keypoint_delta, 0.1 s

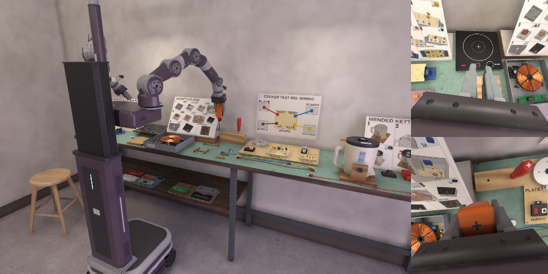R 102 320 1678, 13 93 34, 93 1 -38, 46. L -577 244 1810, 44 71 55, 79 -1 -62, 16. Base. Camera 575, 0 29 96, 100 1 0

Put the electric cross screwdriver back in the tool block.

R500499500509499497490499504 L500500500499500500499500500 B532477499
